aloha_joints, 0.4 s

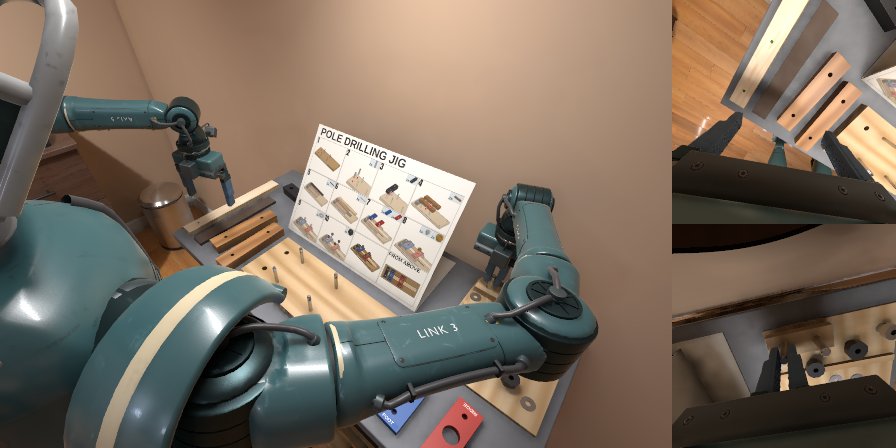R joints 77 57 -84 57 -93 82 -159, 526 -500 55, 0 0 -100, -35 -93 0, 11. L joints 100 42 -103 99 -84 83 -124, 472 190 143, -1 1 -100, 0 -100 -1, 110. Torso joints 413. Base. Camera -16 -359 618, 69 29 -66, 37 -93 -2
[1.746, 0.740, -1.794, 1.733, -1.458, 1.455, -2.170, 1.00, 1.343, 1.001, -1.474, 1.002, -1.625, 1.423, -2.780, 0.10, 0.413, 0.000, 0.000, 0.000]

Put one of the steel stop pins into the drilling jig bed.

[1.746, 0.740, -1.794, 1.733, -1.458, 1.455, -2.170, 1.00, 1.435, 1.031, -1.453, 1.052, -1.635, 1.536, -2.761, 0.00, 0.413, 0.000, 0.000, 0.000]
